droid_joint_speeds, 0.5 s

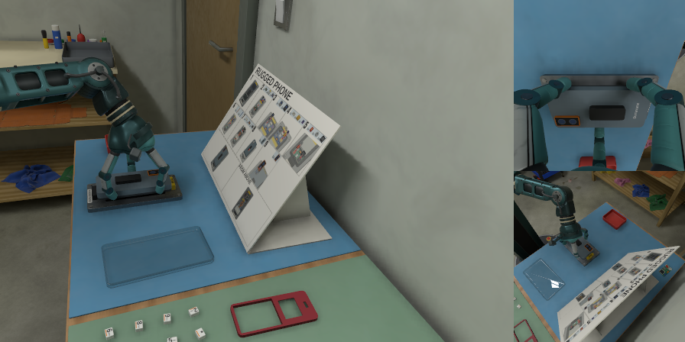R joints -7 8 81 -35 -68 -116, 466 -12 40, 0 0 -100, -65 76 0, 102, tips 0 -57 152, 48 27 153, -57 33 153. Torso joints 813. Base. Camera 178 -693 498, 61 62 -49, 75 -66 9

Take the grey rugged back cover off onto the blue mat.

[-0.01, 0.01, -0.01, 0.00, 0.00, 0.01, 0.47, 0.000, 0.023, 0.000, -0.020, -0.012, -0.001, 0.000, 0.000, 0.000, 0.000, 0.000, 0.000, 0.000]
